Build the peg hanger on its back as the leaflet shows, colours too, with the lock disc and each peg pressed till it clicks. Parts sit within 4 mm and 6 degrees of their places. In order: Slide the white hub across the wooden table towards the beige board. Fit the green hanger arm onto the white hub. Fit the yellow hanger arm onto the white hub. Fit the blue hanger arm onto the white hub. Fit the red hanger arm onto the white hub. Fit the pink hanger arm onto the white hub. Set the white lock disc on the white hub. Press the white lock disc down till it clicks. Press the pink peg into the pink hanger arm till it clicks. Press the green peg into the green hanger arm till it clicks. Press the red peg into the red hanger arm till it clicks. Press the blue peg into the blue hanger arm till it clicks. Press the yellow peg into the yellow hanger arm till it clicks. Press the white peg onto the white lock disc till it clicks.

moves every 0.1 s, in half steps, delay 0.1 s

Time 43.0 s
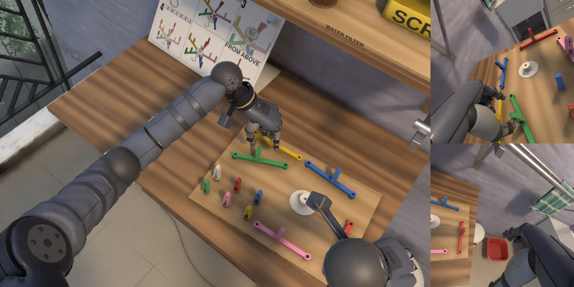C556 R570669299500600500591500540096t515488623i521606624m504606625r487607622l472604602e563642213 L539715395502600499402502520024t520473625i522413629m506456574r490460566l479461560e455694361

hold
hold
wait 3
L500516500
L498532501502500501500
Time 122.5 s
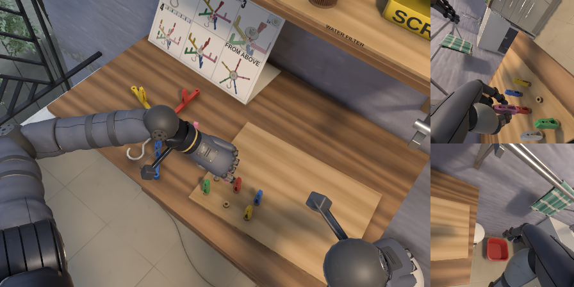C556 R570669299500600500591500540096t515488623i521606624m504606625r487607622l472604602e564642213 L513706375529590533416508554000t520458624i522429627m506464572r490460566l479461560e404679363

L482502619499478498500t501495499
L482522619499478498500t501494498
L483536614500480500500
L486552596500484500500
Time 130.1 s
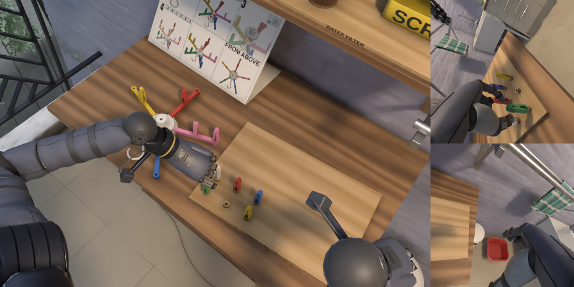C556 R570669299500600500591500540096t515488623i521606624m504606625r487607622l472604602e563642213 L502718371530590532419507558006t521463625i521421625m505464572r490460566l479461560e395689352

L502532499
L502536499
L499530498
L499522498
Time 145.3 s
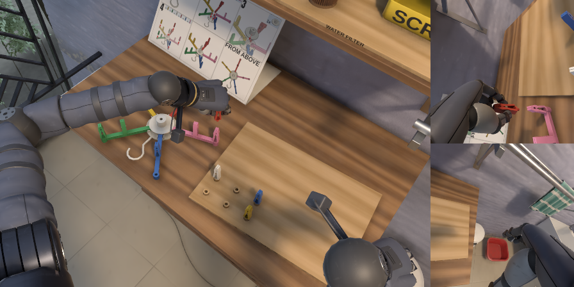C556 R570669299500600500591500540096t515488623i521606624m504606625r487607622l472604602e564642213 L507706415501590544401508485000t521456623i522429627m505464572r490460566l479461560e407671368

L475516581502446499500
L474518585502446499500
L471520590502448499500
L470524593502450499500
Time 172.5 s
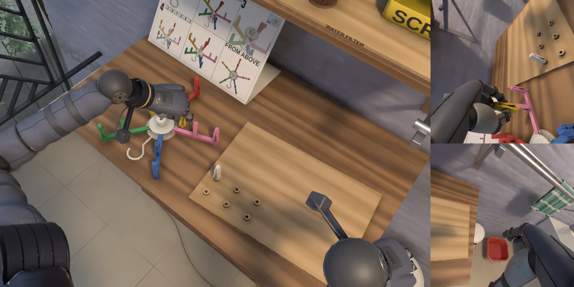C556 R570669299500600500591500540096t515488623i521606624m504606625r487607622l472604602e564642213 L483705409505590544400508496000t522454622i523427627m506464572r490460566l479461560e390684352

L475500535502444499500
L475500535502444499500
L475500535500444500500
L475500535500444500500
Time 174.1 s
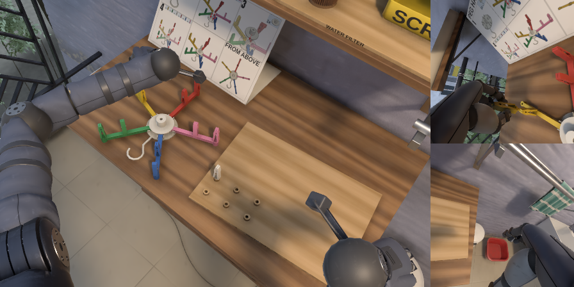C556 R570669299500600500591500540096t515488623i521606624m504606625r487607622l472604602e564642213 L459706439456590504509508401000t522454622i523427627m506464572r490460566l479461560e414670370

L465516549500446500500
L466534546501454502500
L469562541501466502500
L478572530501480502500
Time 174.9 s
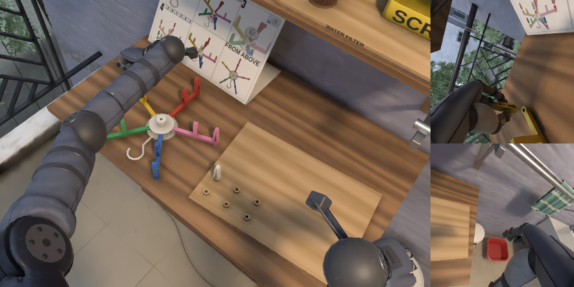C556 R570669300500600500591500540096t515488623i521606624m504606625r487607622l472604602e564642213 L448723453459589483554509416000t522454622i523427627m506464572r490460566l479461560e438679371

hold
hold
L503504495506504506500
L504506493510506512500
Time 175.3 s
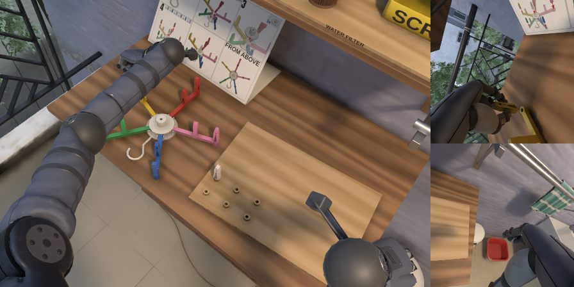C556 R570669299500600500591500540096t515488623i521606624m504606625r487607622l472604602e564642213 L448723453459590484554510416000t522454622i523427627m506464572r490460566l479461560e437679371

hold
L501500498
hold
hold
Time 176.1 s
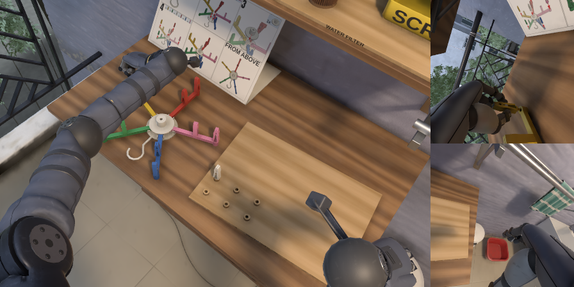C556 R570669299500600500591500540096t515488623i521606624m504606625r487607622l472604602e564642213 L449725452454588489551516415000t522454622i523427627m506464572r490460566l479461560e436681370

L499504498
L499504498
hold
hold
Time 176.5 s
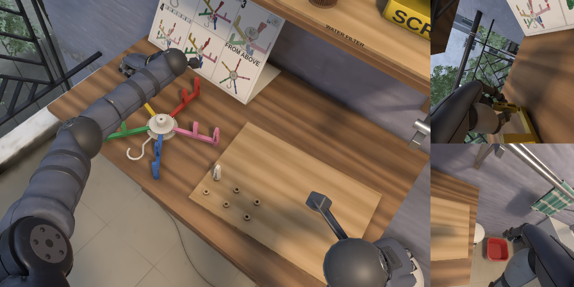C556 R570669299500600500591500540096t515488623i521606624m504606625r487607622l472604602e564642213 L448725452454588489551516416000t521454622i523427627m506464572r490460566l479461560e436681370

hold
L500496500
L500492500498502499500
L498490501494506502500
L498492501493508504500
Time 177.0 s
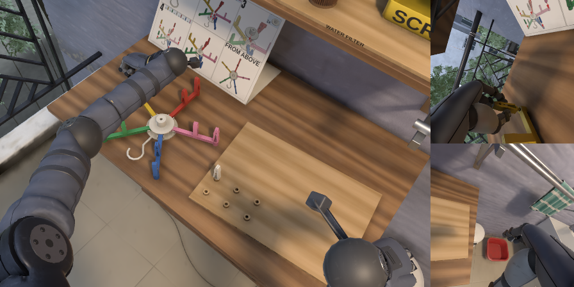C556 R570669299500600500591500540096t515488623i521606624m504606625r487607622l472604602e564642213 L449725452454588489551515415000t521454622i523426627m506464572r490460566l479461560e435681370

L498494501495506504500
hold
hold
hold
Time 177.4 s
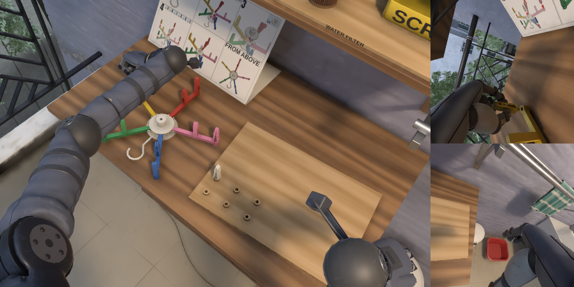C556 R570669299500600500591500540096t515488623i521606624m504606625r487607622l472604602e564642213 L448724452452587488547513413000t521454622i523426627m506464572r490460566l479461560e435680371

L501500498506494498500
L501500498510490499500
L501504498508494500500
L501506498
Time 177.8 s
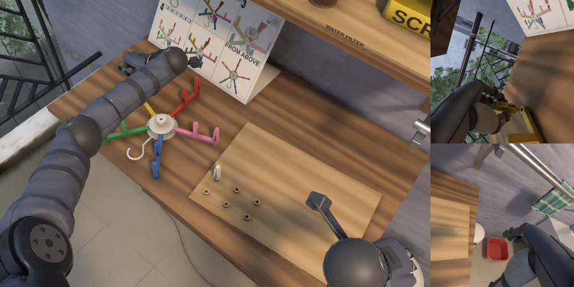C556 R570669299500600500591500540096t515488623i521606624m504606625r487607622l472604602e564642213 L448724452453588490551517415000t521454622i523426627m506464572r490460566l479461560e435681370

L500508500
L500506500
L500506500
hold
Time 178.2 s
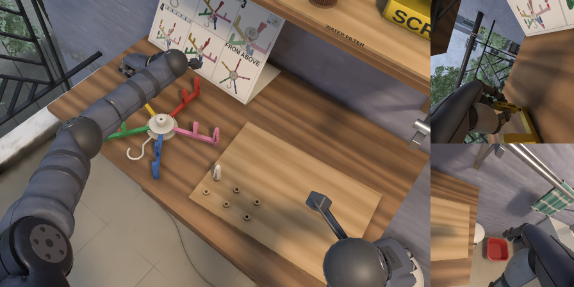C556 R570669299500600500591500540096t515488623i521606624m504606625r487607622l472604602e564642213 L448725452453588490551517415000t521454622i523426627m506464572r490460566l479461560e436681370

L499502498
hold
L500502500
hold
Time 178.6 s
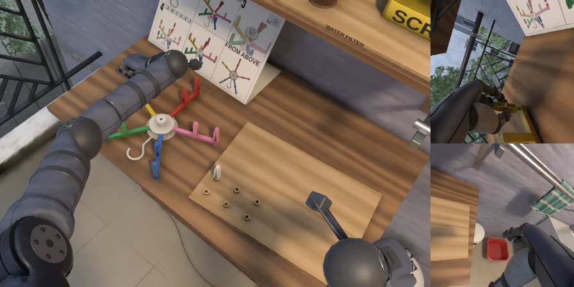C556 R570669299500600500591500540096t515488623i521606624m504606625r487607622l472604602e564642213 L448726452453588490550518415000t521453622i523426627m506464572r490460566l479461560e436682370

hold
L498500501493506496500
L499500502488510493500
L499504502492508494500
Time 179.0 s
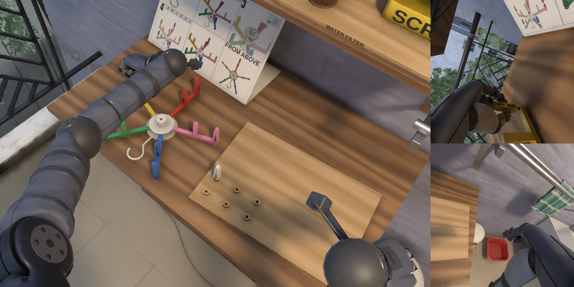C556 R570669299500600500591500540096t515488623i521606624m504606625r487607622l472604602e564642213 L448725452454588489548514414000t522453622i523426627m506464572r490460566l479461560e435681370

L500508500
L499512498
L499514498t499504502
Lt498506503m500500501
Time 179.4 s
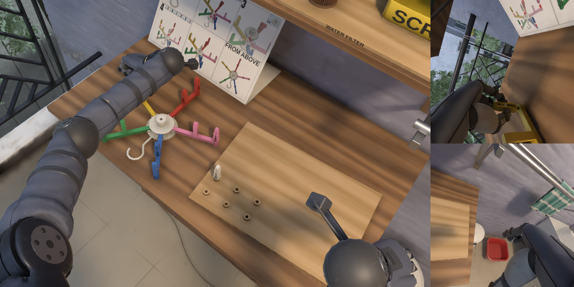C556 R570669299500600500591500540096t515488623i521606624m504606625r487607622l472604602e564642213 L448726452455589488546512412000t521454622i523426627m506465571r490460566l479461560e434681370

Lt500506503
Lt500502501m500499503
Lt500498499
Lt500497498m500499504
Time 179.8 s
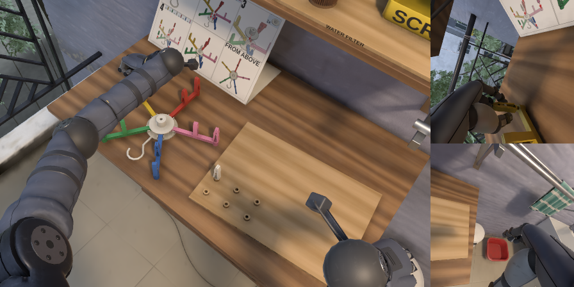C556 R570669299500600500591500540096t515488623i521606624m504606625r487607622l472604602e564642213 L448726452456589489547512412000t521458624i523426627m506465572r490460566l479461560e434681370

L502514499t500497499
L502518501m499499503
L504520501t500499500m499499502
L504522499
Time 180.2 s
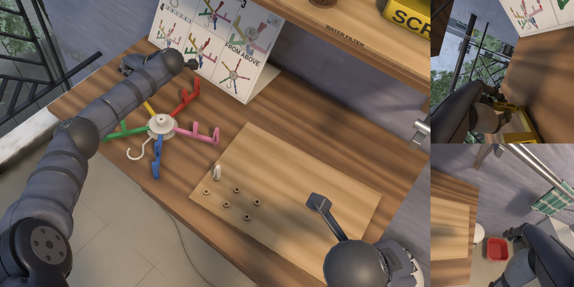C556 R570669299500600500591500540096t515488623i521606624m504606625r487607622l472604602e564642213 L448726452455589489547512412000t521456623i523426627m505464573r490460566l479461560e434681370

L504522499m500500502
hold
hold
Lm500500502
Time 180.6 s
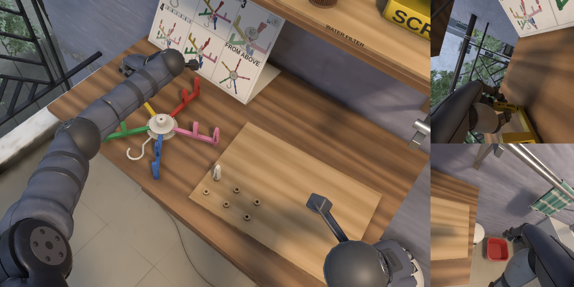C556 R570669299500600500591500540096t515488623i521606624m504606625r487607622l472604602e564642213 L449727452455589489547513412000t521455623i523426627m505465572r490460566l479461560e435681370

L502522499496500499500
L502526499496496499500m500499502
L504530501496494499500i500503500
L504534501496494499500i500504500
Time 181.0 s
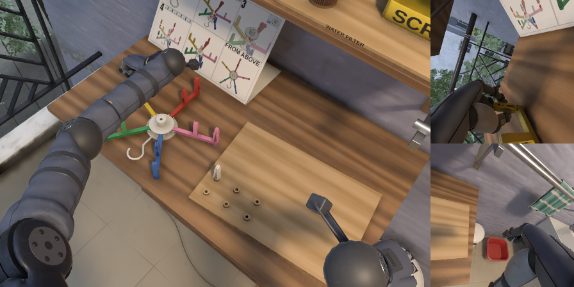C556 R570669298500600500591500540096t515488623i521606624m504606625r487607622l472604602e564642213 L449727452456589488549513414000t521455623i523427627m506465571r490460566l479461560e437681370

L504536499m500500502
L502532499
Li500504499
L501530498
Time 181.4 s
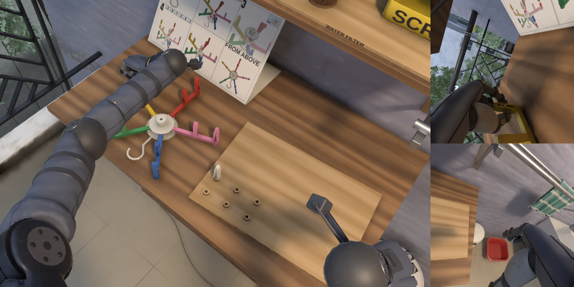C556 R570669298500600500591500540096t515488623i521606624m504606625r487607622l472604602e564642213 L449728452456589488550513414000t521455623i523427627m506465571r490460566l479461560e438682370

hold
Lt500507502i500496500
Li500494501m500500501
Li500493500
Li500498500
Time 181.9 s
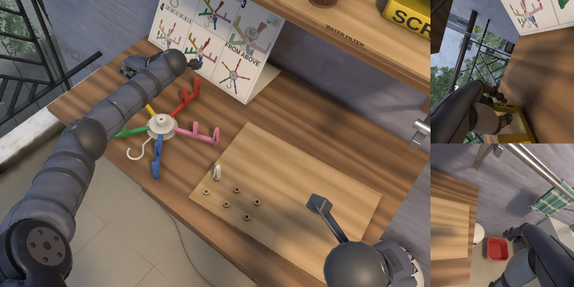C556 R570669298500600500591500540096t515488623i521606624m504606625r487607622l472604602e564642213 L449728452456589488550513414004t521462625i523421628m506464571r490460566l479461560e438682370

Li500502500
Lt500501500i500503500
Li500503500
hold
hold
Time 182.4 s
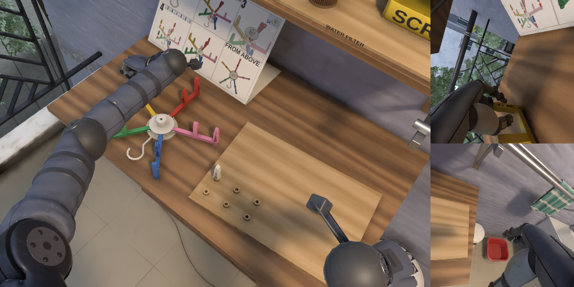C556 R570669298500600500591500540096t515488623i521606624m504606625r487607622l472604602e564642213 L449728452456589488550513414004t521463625i523424628m506464571r490460566l479461560e438682370

hold
L500516500
L498498501
L499476502
L499452498
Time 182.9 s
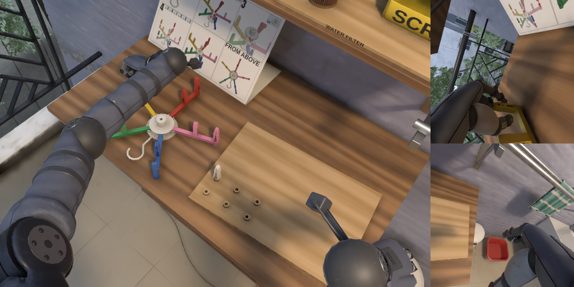C556 R570669300500600500591500540096t515488623i521606624m504606625r487607622l472604602e564642213 L449727452456589486550511414003t521463625i523424628m506465571r490460566l479461560e438681370

L501430475500504500500i499497500
L503426449500510500500e423476501
L505446434500524500500i499497499e393454499
L509474426499538498500i499497499e383416500
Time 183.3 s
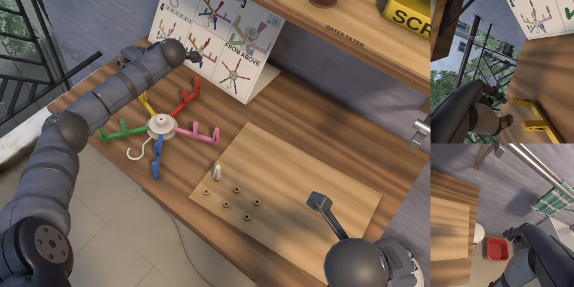C556 R570669299500600500591500540096t515488623i521606624m504606625r487607622l472604602e563642213 L450714446456589489545511411005t521463625i522422628m506465572r490460566l479461560e429678371

L511490428498542499500e400374501
L516492436498542501500i500498499e443330505
L522494441498540501500e485320500
L522496437496544499500e500338487
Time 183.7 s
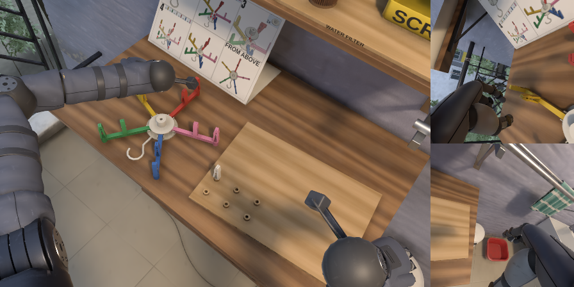C556 R570669300500600500591500541096t515488623i521606624m504606625r487607622l472604602e564642213 L452711433454588504515512402006t521463625i521419626m506465572r490460566l479461560e409653372

L520498435495550497500i500502499e501370477
L517496438497554497500e498398471
L519498440498554499500
L522498443498556499500
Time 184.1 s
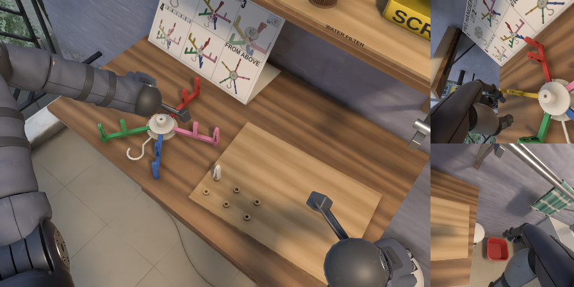C556 R570669299500600500591500540096t515488623i521606624m504606625r487607622l472604602e564642213 L457710420458589519478511403005t521463625i521421625m506465572r490460566l479461560e409624368

L525498446498556501500
L528498449498556501500
L529500451498556499500
L530500455498556499500
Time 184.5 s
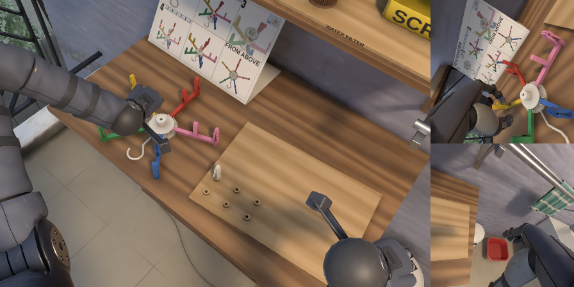C556 R570669299500600500591500540096t515488623i521606624m504606625r487607622l472604602e563642213 L463710409469589533441509420005t520463625i521421625m506465572r490460566l479461560e407613362

L531500457498556501500
L534500460500556500500
L536500462500556500500
L537502464498556501500
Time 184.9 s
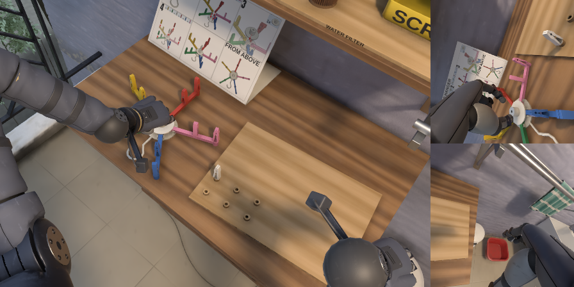C556 R570669299500600500591500540096t515488623i521606624m504606625r487607622l472604602e564642213 L472710399487589543411508456005t520463625i521421625m506465572r490460566l479461560e402610358

L539502465498556501500
L544502466500556500500
L546502467500556500500
L549504470498556501500
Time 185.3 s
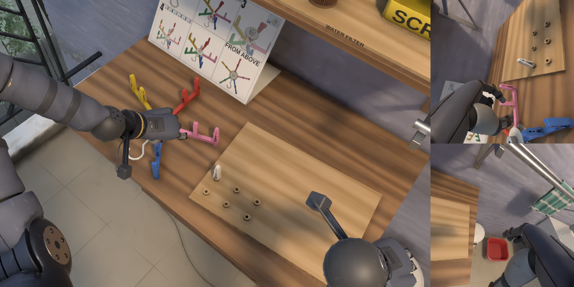C556 R570669299500600500591500540096t515488623i521606624m504606625r487607622l472604602e564642213 L480710393503589545401508491005t520463625i521421625m506465572r490460566l479461560e400611358

L556504472498556501500
L563506472498556501500
L567506473500554500500
L574510475499552498500
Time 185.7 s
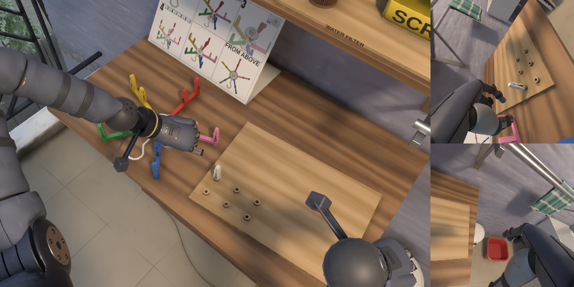C556 R570669299500600500591500540096t515488623i521606624m504606625r487607622l472604602e564642213 L493711386520590540405507532005t520463625i521421625m506465572r490460566l479461560e403616362

L576514477499548498500
L560524484500532500500e539546532
L537534491e528542523
L517524495499502498500
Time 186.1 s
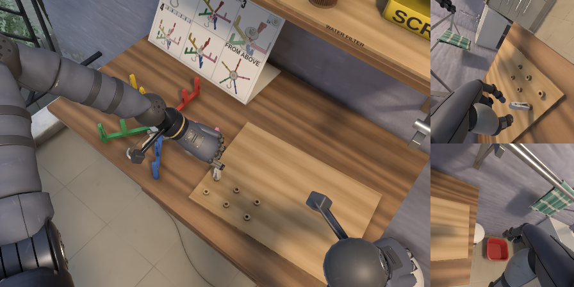C556 R571669300500600500591500540096t515488623i521606624m504606625r487607622l472604602e564642213 L508717382530590532418506558005t520463625i521421625m506465572r490460566l479461560e414625370

L506508498
hold
hold
L501516498
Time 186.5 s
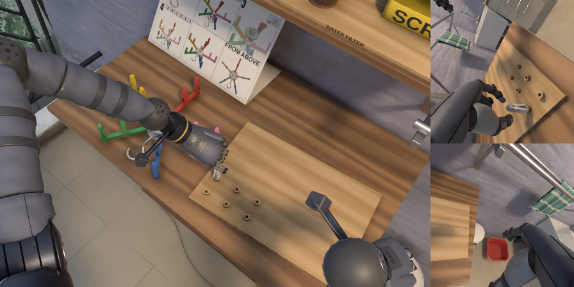C556 R570669299500600500591500540096t515488623i521606624m504606625r487607622l472604602e563642213 L509718382531590532419507558005t520463625i521421625m506465572r490460566l479461560e415627371

L501532498
L500538500
L500532500
L500520500
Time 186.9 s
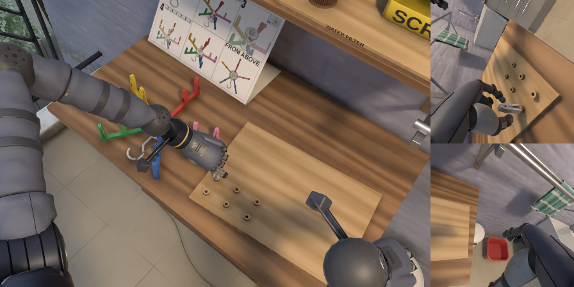C556 R570669300500600500591500540096t515488623i521606624m504606625r487607622l472604602e563642213 L509724381531590532418507557005t520463625i521421625m506465572r490460566l479461560e415631372

L500512500
hold
hold
hold
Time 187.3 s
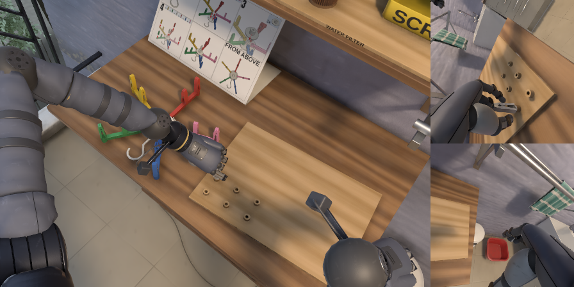C556 R570669299500600500591500540096t515488623i521606624m504606625r487607622l472604602e563642213 L509727382531590532418507557005t520463625i521421625m506465572r490460566l479461560e415634373

Lt500493498i500503501
Li502503501
Lt500494498i502503501
Li501503500
Li500503501
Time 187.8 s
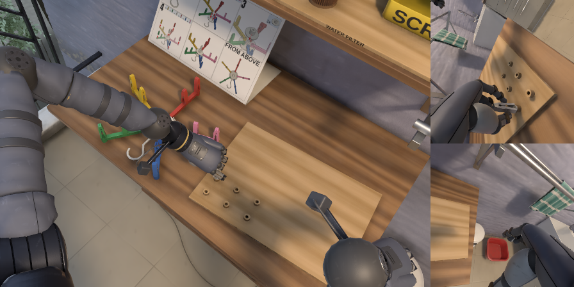C556 R570669299500600500591500540096t515488623i521606624m504606625r487607622l472604602e563642213 L509727381531590532418507557000t521456623i523424626m506465572r490460566l479461560e415634373

hold
Li500503500
Li500505500
hold
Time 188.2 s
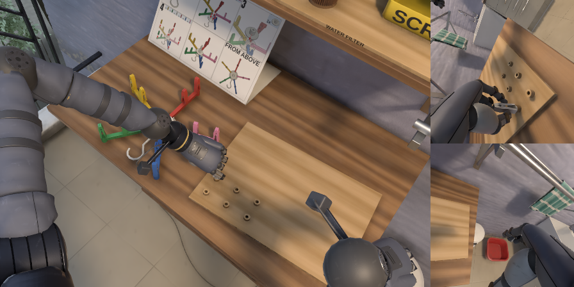C556 R570669299500600500591500540096t515488623i521606624m504606625r487607622l472604602e563642213 L509726381531590532418507557000t521456623i523427627m506465572r490460566l479461560e415634373

Lt500498500
Lt501496499i499505499
Lt501495498
L500496500t501494498
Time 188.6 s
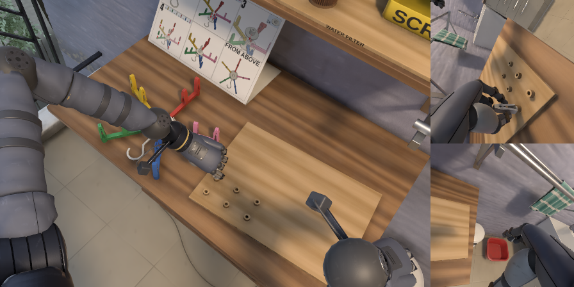C556 R570669299500600500591500540096t515488623i521606624m504606625r487607622l472604602e563642213 L509726381531590532418507557000t521456623i522429627m506465572r490460566l479461560e415634373

L499476498
L501454498t501494498
L501442498
L500442500
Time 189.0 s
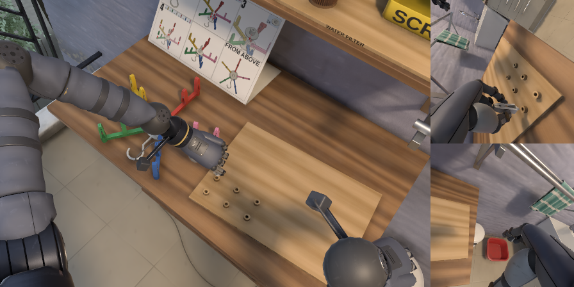C556 R570669299500600500591500540096t515488623i521606624m504606625r487607622l472604602e563642213 L509718381531589532418507557000t521455623i522428627m506465572r490460566l479461560e415627371

L498442501
L498442501
L500442500
L499442498
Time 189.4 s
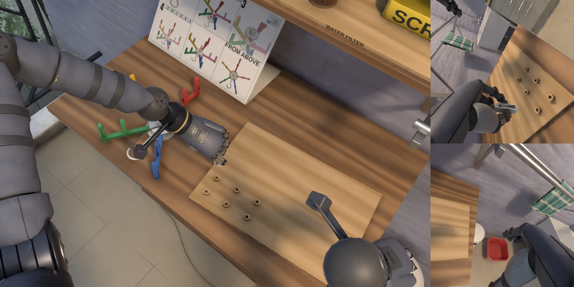C556 R570669300500600500591500540096t515488623i521606624m504606625r487607622l472604602e563642213 L509708382531589532418507557000t521455623i522428627m506465572r490460566l479461560e414620368

L499442498
L502446499
L500468500
L500490500
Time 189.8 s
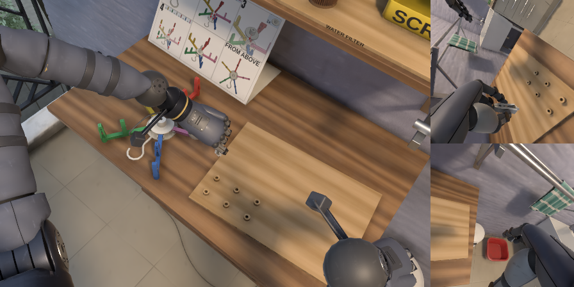C556 R570669299500600500591500540096t515488623i521606624m504606625r487607622l472604602e563642213 L509696381531589533418507557000t521455623i522428627m506465572r490460566l479461560e413611363

hold
hold
L484504517
L466508538500502500500
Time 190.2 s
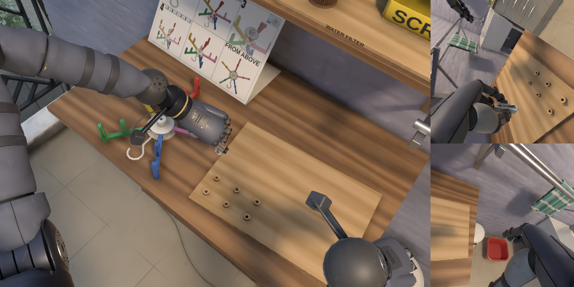C556 R570669300500600500591500540096t515488623i521606624m504606625r487607622l472604602e563642213 L509696382531590532419507558000t521455623i522428627m506465572r490460566l479461560e413610363

L445514561
L429522576500504500500
L420528585500504500500
L416534588500504500500
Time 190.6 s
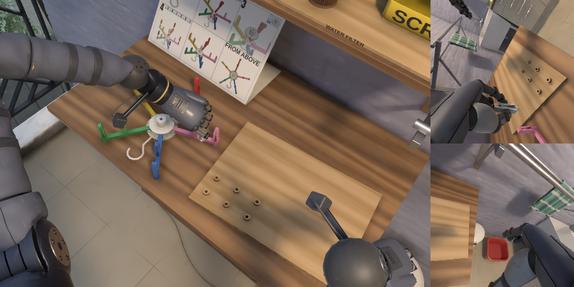C556 R570669300500600500591500541096t515488623i521606624m504606625r487607622l472604602e563642213 L494700398532589531420508560000t521455623i522428627m506465572r490460566l479461560e404618363

L417538590501506502500
L417542590501506502500
L423544584
L431544574502502499500
